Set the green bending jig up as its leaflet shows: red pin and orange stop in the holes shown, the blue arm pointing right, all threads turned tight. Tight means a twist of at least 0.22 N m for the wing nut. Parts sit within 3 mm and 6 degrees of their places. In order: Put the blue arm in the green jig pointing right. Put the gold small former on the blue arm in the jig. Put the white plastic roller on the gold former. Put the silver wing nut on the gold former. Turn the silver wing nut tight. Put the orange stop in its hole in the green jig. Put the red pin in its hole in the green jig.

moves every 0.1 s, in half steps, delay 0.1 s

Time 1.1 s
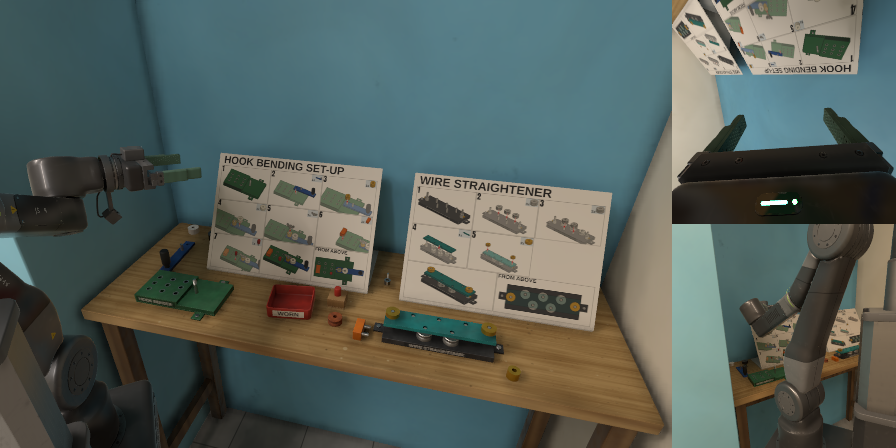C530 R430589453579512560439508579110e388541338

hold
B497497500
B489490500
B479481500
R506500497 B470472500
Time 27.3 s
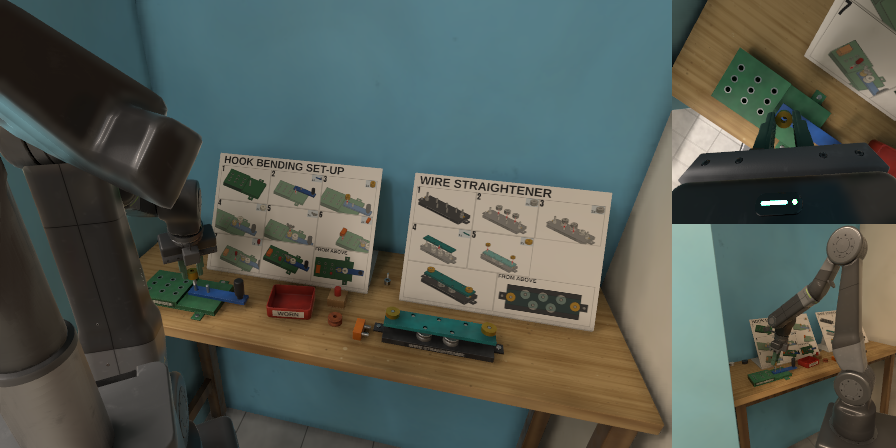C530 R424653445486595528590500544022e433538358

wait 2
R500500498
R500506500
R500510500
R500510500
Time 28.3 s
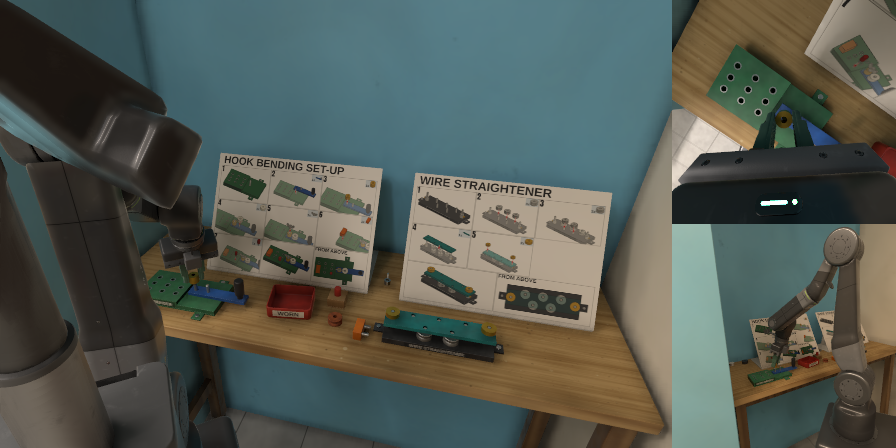C530 R424657445486595528590500544022e432538361

R500508498
R500508498
R500510500
R500510500
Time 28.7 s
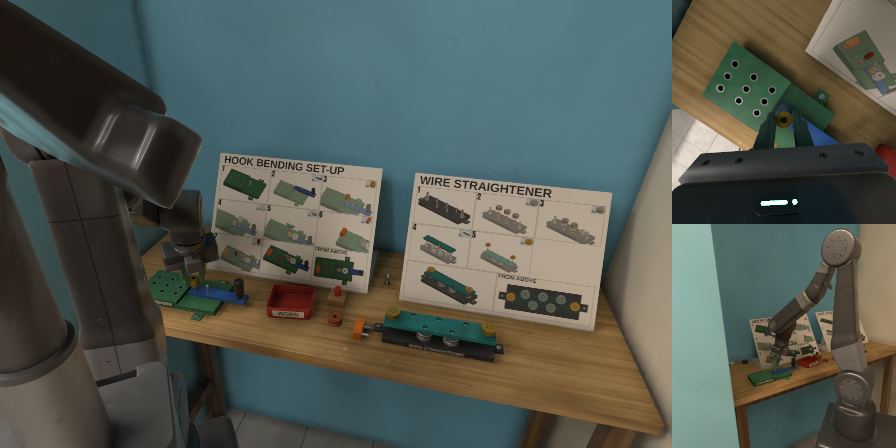C530 R424659445486595528590500544022e431538363

R500510500
R500510500
R500510500
R500510500
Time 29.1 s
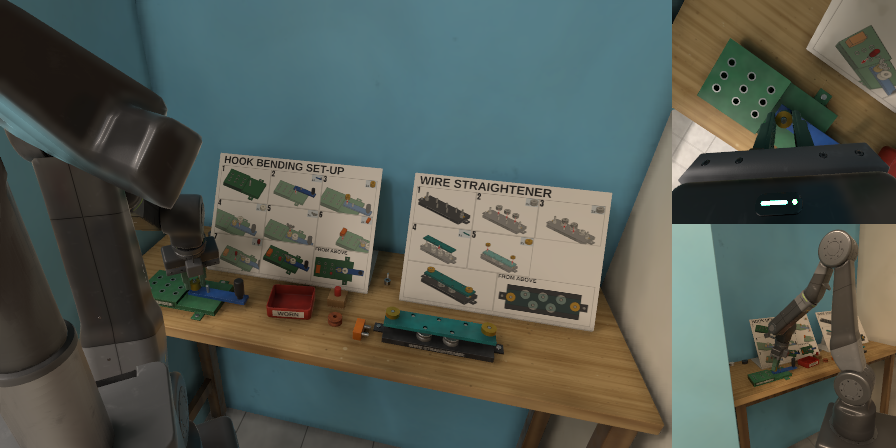C530 R424661445487595528590500544022e431539364

R500508500
hold
hold
R500500500
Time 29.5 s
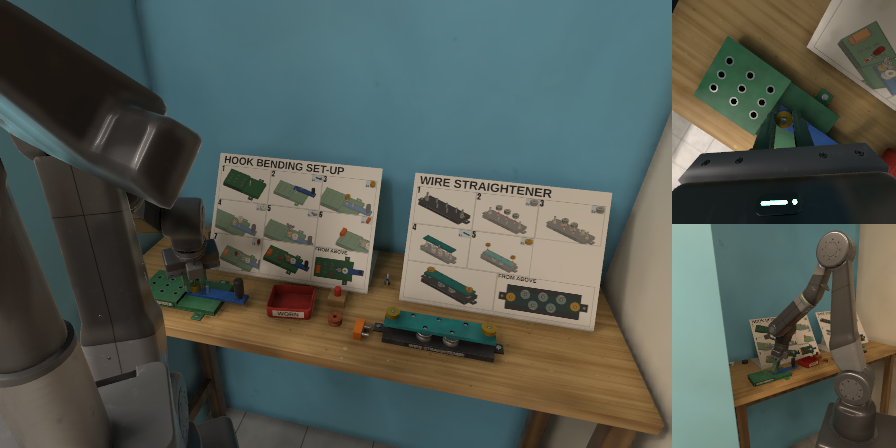C530 R424662445486595528590500544022e431539366

hold
hold
hold
hold
hold
hold
hold
R500500500500500500511
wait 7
R500478498
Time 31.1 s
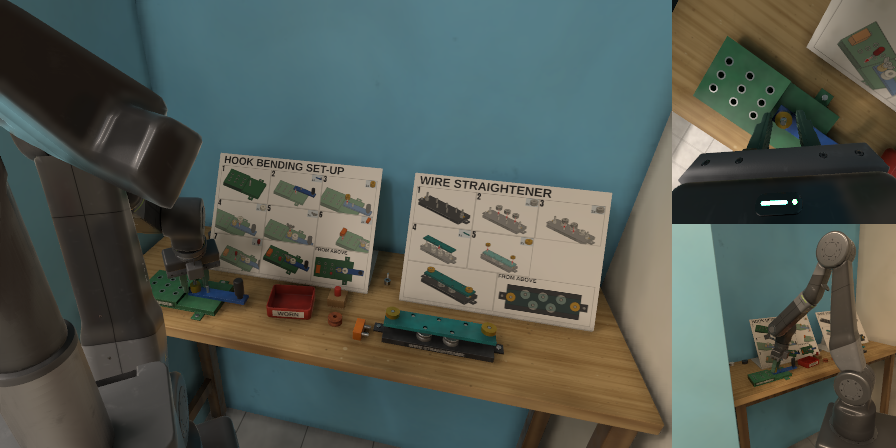C530 R424663446486595528590500544033e431539366

R498454500500500500522
R488440521
R477438548
R466442568502502498500
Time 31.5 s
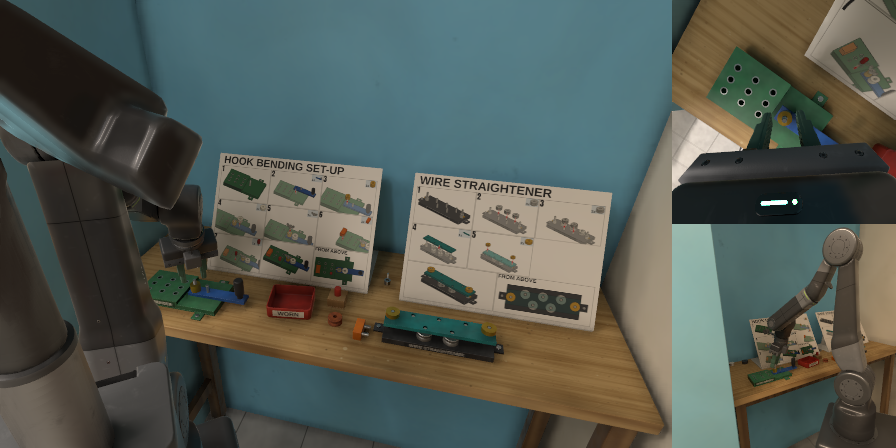C530 R423652449486595528590500544037e432538361

R461452576502504498500
R460462582502504498500
R458468584504504500500
R456478587504504502500
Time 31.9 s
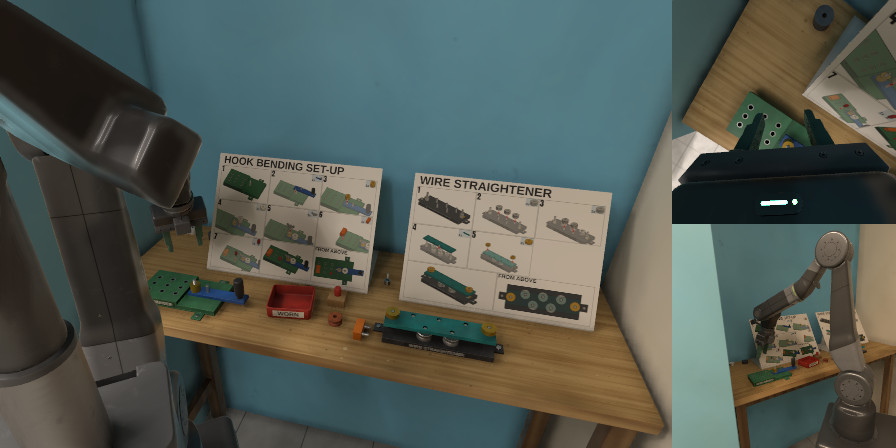C530 R415643464489595529591498542055e429539368

R456490589504504502500
R456502589502504502500
R458508588502504504500
R469514591503504506500
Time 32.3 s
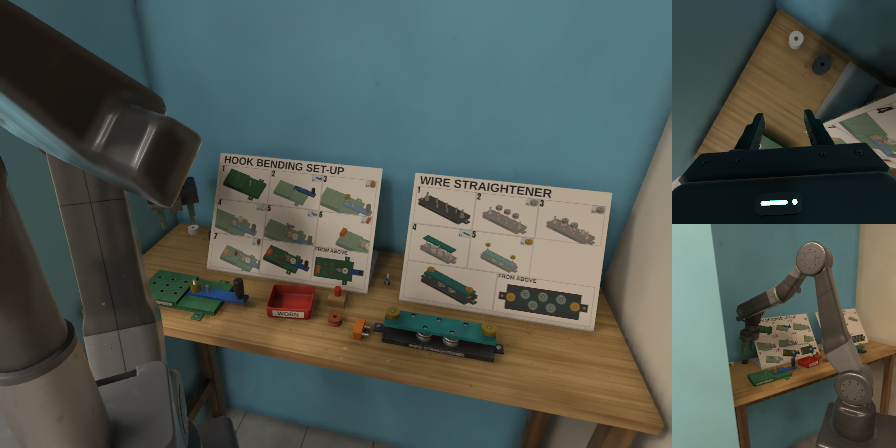C530 R405641486489594531592498539055e421546387

R481518592
R496522587504502502500
R507526578504502502500
R510530561
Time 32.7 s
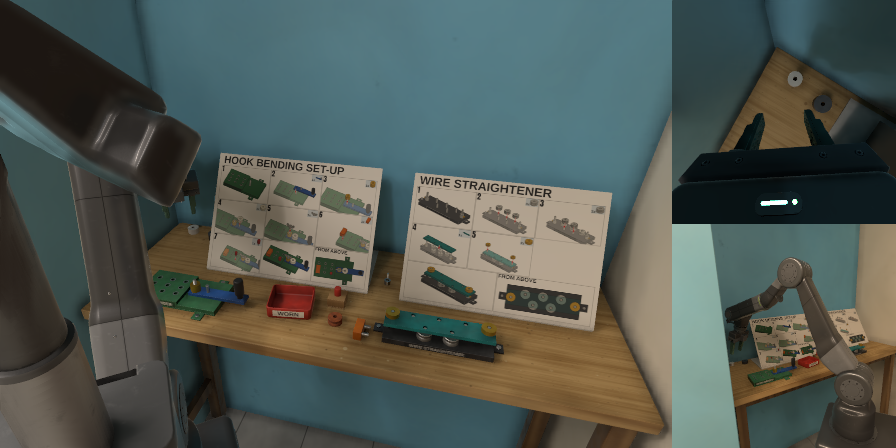C530 R401646506488594533593500537055e418555404

R506536546
R503532528
R499526514
R498514504
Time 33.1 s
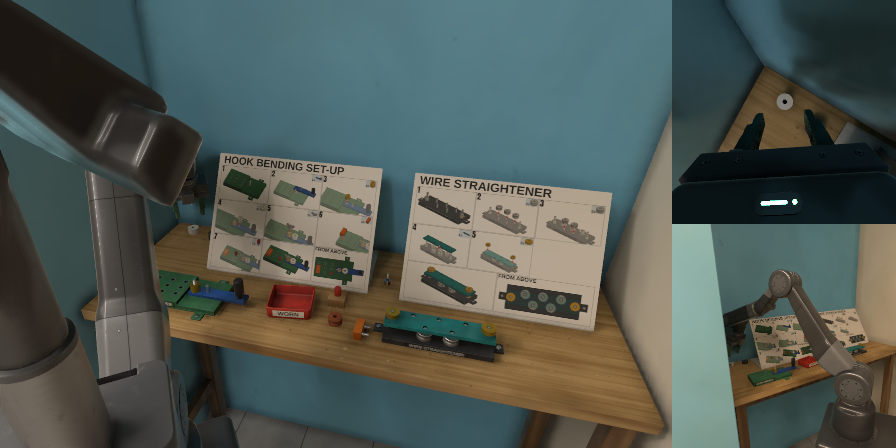C530 R403654515487593533593500537055e417561412

hold
hold
R500498498
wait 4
R498514502
R497530508
